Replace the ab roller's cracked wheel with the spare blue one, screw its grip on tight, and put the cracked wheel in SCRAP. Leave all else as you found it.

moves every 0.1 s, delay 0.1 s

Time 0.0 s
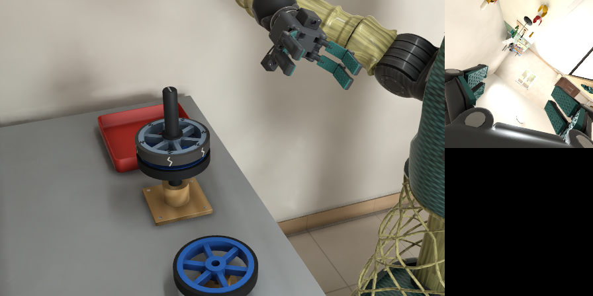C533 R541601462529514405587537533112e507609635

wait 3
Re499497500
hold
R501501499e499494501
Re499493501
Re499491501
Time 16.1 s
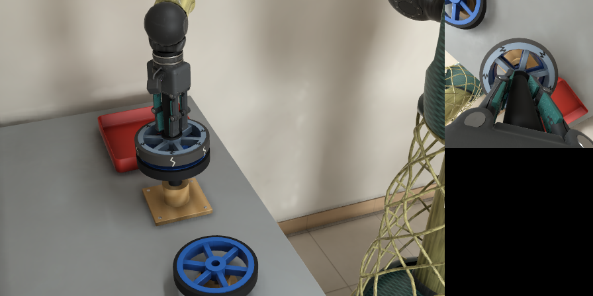C533 R470660521500600501415499553029e503562629

R500506500499446499500e499510503
R500506500499446499500e499508502
R501506500499447499500e499508502
R501506500500447500500e499508502
R501506500500447500500e499508502
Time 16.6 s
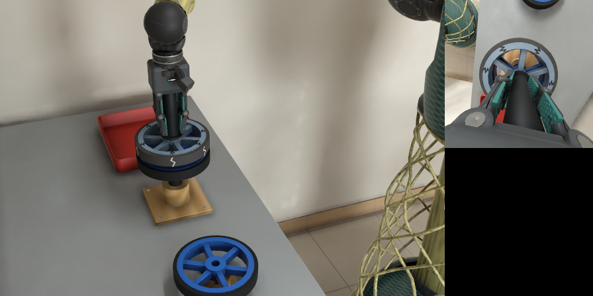C533 R470660521500600500408500460029e503565631

R500506500500446499500e499507502
R500506500500447499500e499506502
R500506500500447500500e499506501
R500506500500447500500e499505501
R500506500500447500500e499505501
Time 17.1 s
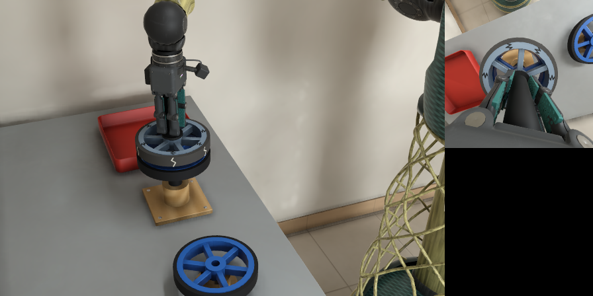C533 R470660521500600500481500402029e503568632

R500506500500447501500e499506501
R500506500500447501500e499507501
R500505500500450501511
R500502501500468501500
R501499500
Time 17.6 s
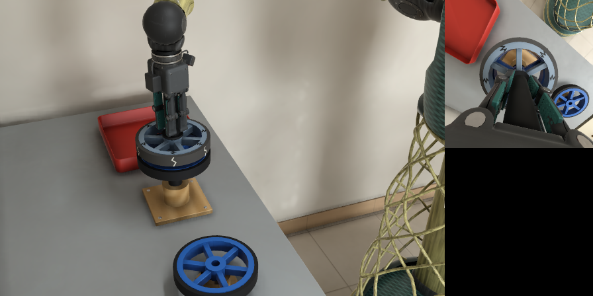C533 R470660521501600500569500427030e502570632

R501498500
hold
hold
hold
hold
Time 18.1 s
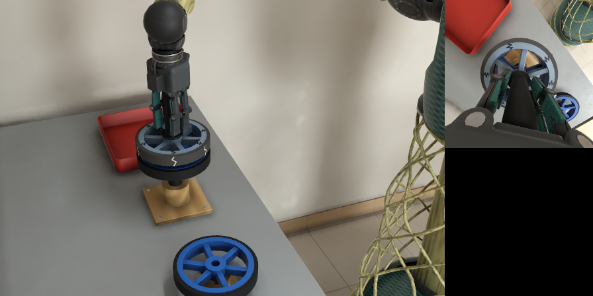C533 R470659521500600500576500435040e503570633

hold
R501499500500521500500
R501499500500543500500
R501500500500552500500e500499500
R501500500500552500500
R501500500500552500500
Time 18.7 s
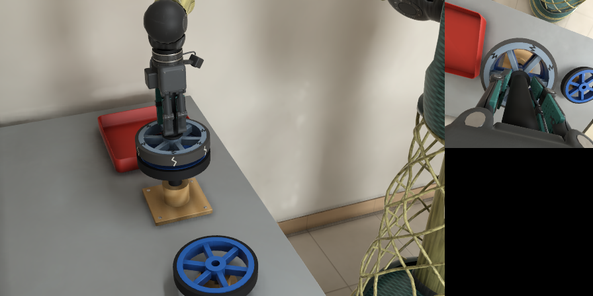C533 R470659521500600500535500406040e503569632

R500499499500552500500e500497498
R501500500500552500500
R501500500500551500500
R501499500500552500500e501495500
R501499499500552500500
